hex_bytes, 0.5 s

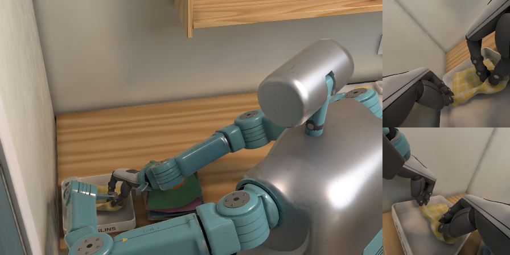R -213 1178 1091, -44 89 -14, -60 -18 78, 0, tips 16 39 125, 22 52 126, 8 52 125. L -312 1177 1069, -9 98 16, 46 18 -87, 0, tips 15 -42 124, 22 -51 126, 4 -41 121. Base. Camera 1234, 1 64 77, 100 -1 0

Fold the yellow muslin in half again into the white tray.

81F76D84F85F7FF833FFF8008008008008008008008008007DA89A83E78B80E800FFF800800800800800800800800800800800800
